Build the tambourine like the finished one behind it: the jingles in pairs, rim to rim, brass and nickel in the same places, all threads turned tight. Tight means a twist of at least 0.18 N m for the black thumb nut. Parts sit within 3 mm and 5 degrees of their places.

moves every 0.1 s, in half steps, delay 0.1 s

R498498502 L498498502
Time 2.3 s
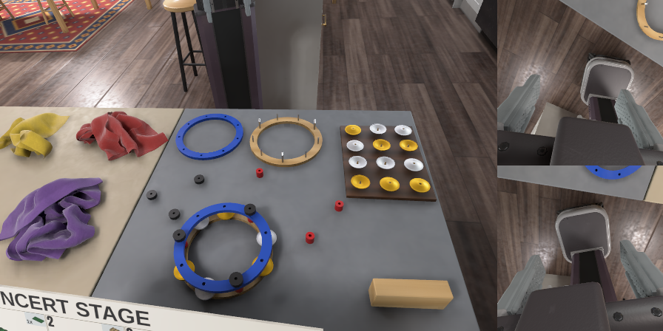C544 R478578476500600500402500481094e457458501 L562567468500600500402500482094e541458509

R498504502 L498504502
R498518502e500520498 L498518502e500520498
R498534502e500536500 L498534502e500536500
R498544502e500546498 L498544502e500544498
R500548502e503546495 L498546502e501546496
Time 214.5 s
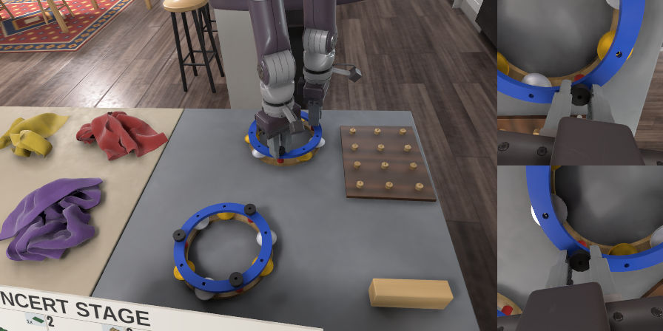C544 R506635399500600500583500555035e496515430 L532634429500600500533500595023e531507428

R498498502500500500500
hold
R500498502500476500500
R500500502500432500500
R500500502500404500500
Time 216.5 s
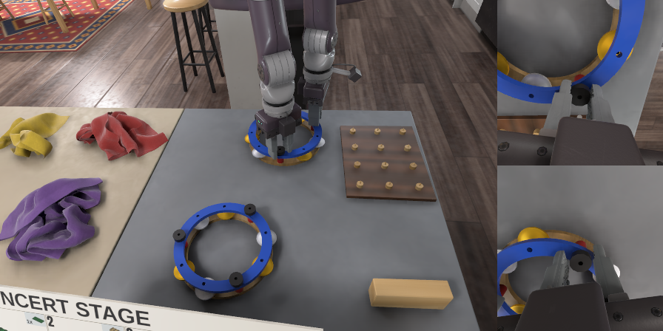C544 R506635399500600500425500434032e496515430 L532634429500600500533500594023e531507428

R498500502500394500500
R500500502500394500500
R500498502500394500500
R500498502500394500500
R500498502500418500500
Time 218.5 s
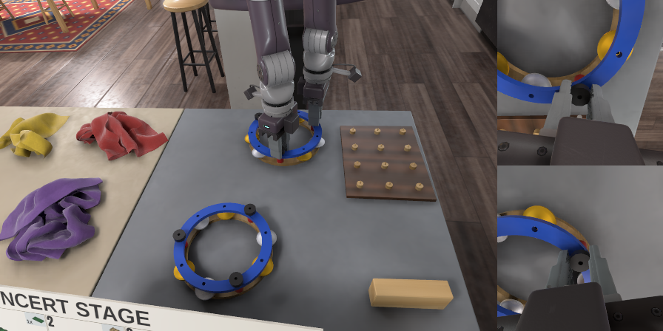C544 R506635399500600500428500430023e496515430 L532634429500600500533500594023e531507428

R500498502500594502500
R500498502500596502500
R500498502500596500500
R500498502500596500500
R500498502500596500500
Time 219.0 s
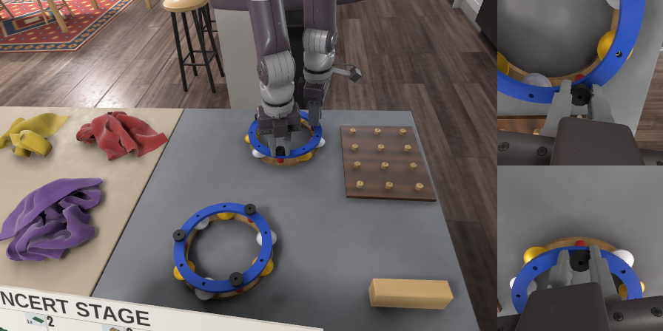C544 R506635399500600500401500513023e496515430 L532634429500600500533500594023e531507428

R500498502500598500500
R500498502500576500500
R500498500500536500500
hold
hold
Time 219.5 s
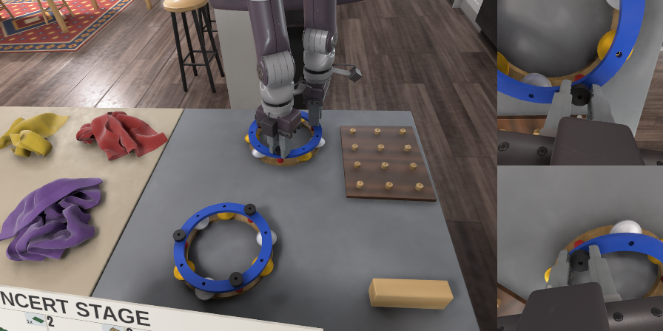C544 R506635399500600501420500560023e496515430 L532634429500600500533500594023e531507428

R500498502498502500515 L500498502500500500515
hold
hold
hold
R500496502 L500496502
R500484502 L500484502
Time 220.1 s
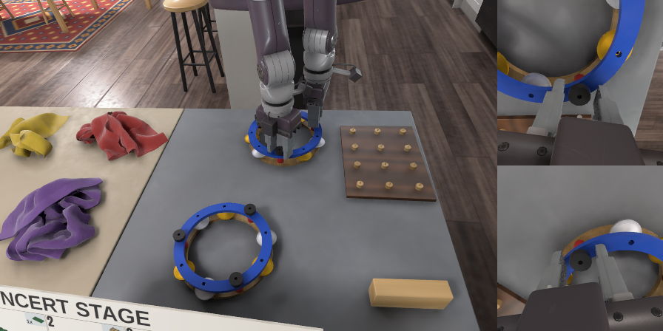C544 R506635399500600500421500561038e496515430 L532634429500600500533500594038e531507428

R496470502500498500500 L502470502500496500500
R479464510500492500500 L514464502500484500500
R458462521500484500500 L528462501500470500500
R437464529500480500500 L548460499500462500500
R422468537502478502522 L564458499500460500522
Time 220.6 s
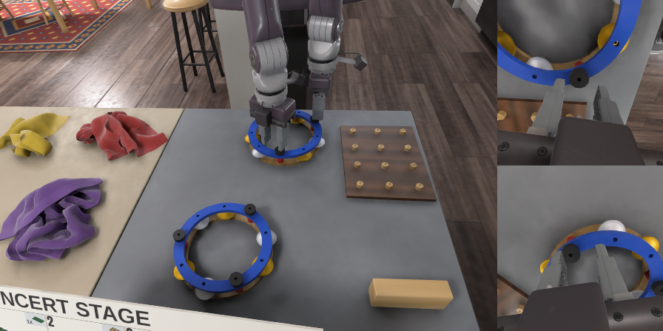C544 R500626402501600499416501554038e490505432 L536626429500600500518500598038e538498428

R416468540502478502500 L570458500500462498500
R414468540500478502500 L571458502500462498500
R414468540500480500500 L567460503500462498500
R414468540500480500500 L563464501500462498500
R416470540500478502500 L546474499500462498500
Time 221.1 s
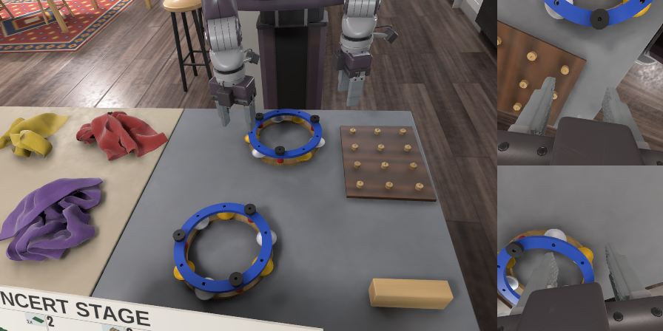C544 R477618412501600499407501536060e474494437 L555615428500600500481500598060e557487429

R420472537502478502500 L530482501500464500500
R437478529502480502500 L514490500500478500500
R458484521500480502500
R479492510
hold
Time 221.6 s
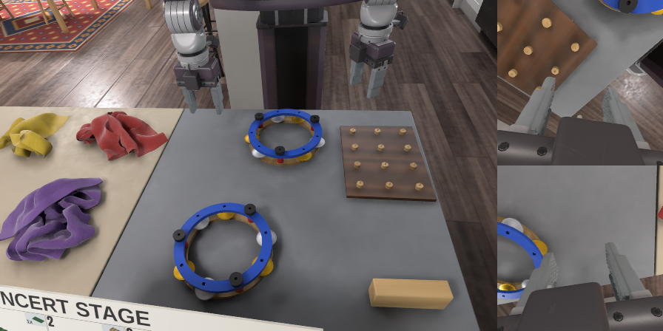C544 R460612420500600499402501518060e463488442 L561611428500600500461500592060e562485430

hold
hold
hold
hold
hold
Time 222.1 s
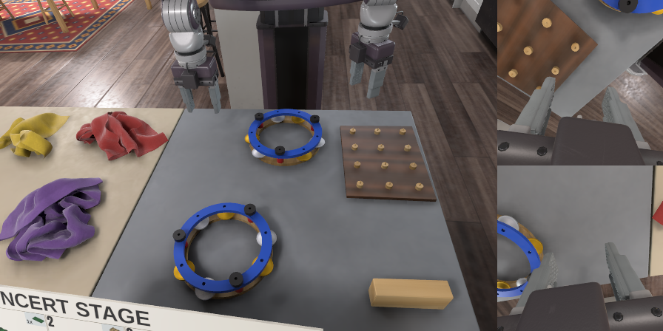C544 R460612420500600500402500518060e464488442 L561611428500600500461500592060e562485430

hold
hold
hold
R500498502500498500500
hold
R500498502500500500500
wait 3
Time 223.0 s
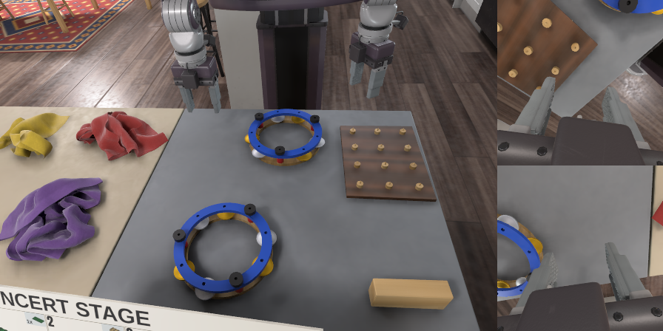C544 R460612420500600500401500517060e464488442 L561611428500600500461500592060e562485430

done
